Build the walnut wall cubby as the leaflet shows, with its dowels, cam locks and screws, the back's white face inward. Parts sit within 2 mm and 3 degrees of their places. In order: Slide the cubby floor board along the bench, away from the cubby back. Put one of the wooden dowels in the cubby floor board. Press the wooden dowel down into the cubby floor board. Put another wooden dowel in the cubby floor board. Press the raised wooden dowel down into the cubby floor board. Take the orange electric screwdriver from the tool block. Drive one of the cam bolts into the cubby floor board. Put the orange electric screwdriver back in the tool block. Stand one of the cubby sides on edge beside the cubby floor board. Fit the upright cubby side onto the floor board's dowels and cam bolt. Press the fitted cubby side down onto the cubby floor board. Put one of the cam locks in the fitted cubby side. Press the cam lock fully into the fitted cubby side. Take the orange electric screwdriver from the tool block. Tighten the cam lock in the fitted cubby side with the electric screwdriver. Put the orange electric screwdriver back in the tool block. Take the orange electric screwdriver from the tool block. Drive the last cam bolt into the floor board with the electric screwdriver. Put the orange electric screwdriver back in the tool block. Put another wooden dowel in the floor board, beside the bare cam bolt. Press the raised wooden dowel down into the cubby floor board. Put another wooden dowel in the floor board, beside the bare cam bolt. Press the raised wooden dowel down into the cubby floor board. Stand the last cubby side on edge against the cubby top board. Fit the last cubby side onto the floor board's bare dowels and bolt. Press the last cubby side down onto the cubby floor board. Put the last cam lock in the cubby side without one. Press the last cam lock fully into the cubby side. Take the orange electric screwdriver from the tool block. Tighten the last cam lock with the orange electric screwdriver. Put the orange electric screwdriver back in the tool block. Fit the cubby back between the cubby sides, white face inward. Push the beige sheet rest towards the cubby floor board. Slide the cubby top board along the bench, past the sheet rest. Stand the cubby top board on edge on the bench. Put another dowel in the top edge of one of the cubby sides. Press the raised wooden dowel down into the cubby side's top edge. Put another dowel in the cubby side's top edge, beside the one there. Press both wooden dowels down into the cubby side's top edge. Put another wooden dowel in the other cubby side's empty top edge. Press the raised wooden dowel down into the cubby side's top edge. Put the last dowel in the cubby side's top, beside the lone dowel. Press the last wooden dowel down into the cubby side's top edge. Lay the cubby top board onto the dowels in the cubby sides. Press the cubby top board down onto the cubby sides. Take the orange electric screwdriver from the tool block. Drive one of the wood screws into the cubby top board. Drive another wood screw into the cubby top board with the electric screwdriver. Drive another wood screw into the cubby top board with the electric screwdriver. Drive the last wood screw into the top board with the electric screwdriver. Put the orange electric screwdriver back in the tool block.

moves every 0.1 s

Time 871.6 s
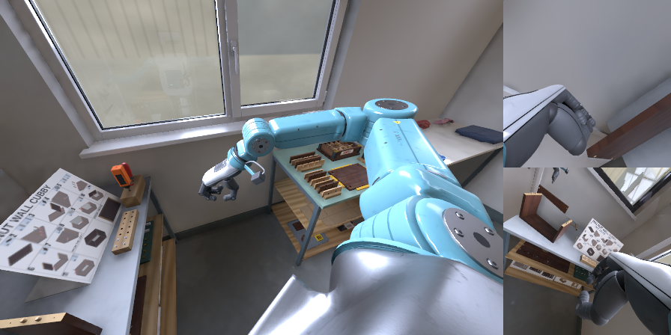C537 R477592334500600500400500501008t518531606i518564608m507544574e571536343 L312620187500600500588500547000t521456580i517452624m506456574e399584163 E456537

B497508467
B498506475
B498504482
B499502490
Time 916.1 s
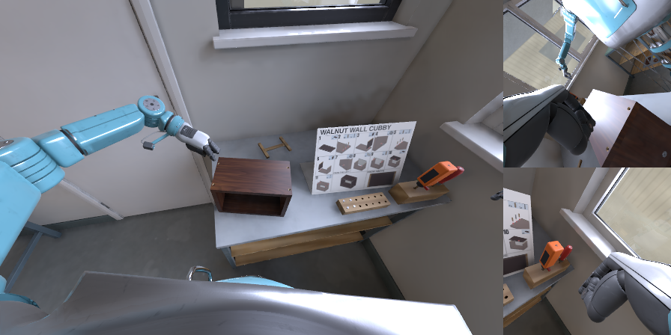C552 R665601305497600507589499546000t521544580i517547624m506543575e636538219 L467608346537593506413532538000t521456581i517452624m506457574e396559295 E504552

R540496491497519499500
R540495491498519499500
R539496490497519499500
R539496490497519499500
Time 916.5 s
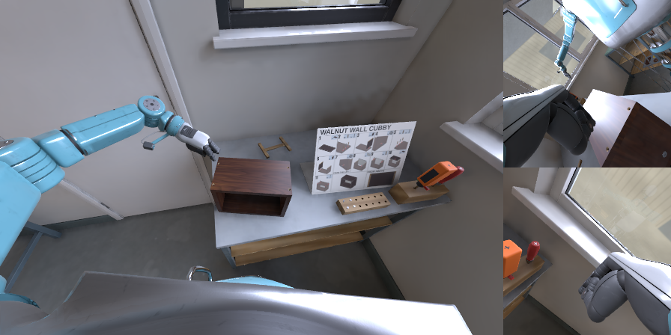C552 R685599301499600503599500516000t521544580i517547624m506543575e636539225 L467608346537593506413532538000t521456581i517452624m506457574e396559295 E504552

R538496491497518500500
R536497492498517500500
R528497494498513499500
R519498496498509499500
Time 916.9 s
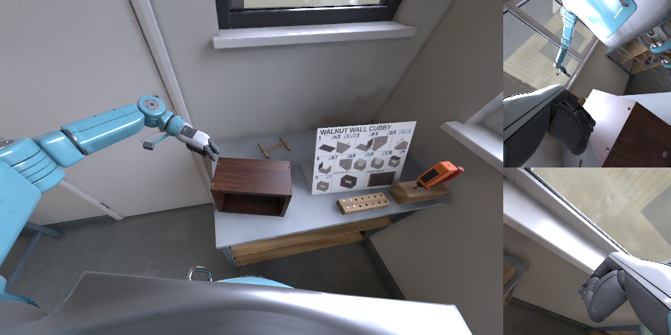C552 R698598298499600501600501494000t521544580i517547624m506543575e636540235 L467608346537593506413532538000t521456581i517452624m506457574e396559295 E504552

R510499498499505499500
hold
hold
hold
hold
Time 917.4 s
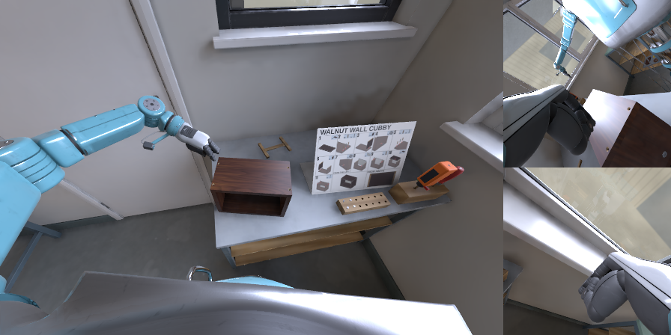C552 R700598297500600500600500491000t521544580i517547624m506543575e636540238 L467608346537593506413532538000t521456581i517452624m506457574e396559295 E504552

B500500501
B500500510
B500500527
B500500544
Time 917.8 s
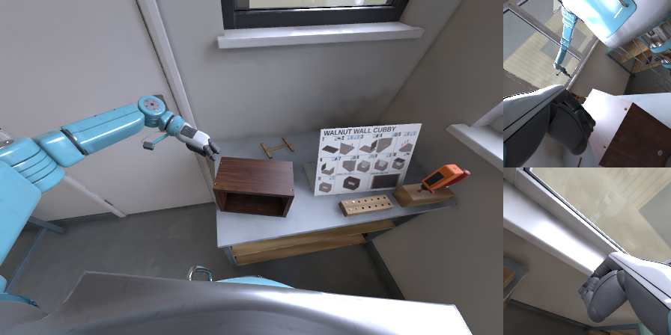C552 R700598297500600500600500491000t521544580i517547624m506543575e635540238 L467608346537593506413532538000t521456581i517452624m506457574e396559295 E504552

B500500556
B500500560
B500500556
B500500545
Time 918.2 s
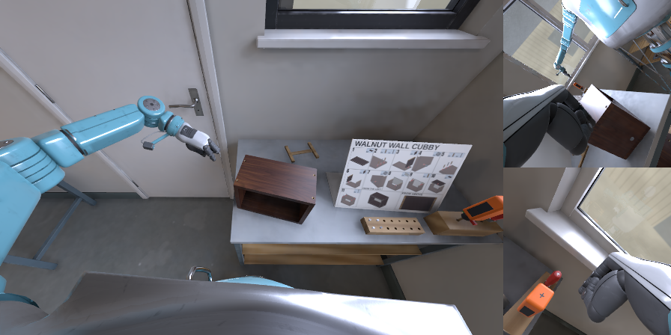C552 R700598297500600500600500491000t521544580i517547624m506543575e636540240 L467608346537593506413532538000t521456581i517452624m506457574e395559293 E504552

B500500529
hold
hold
hold
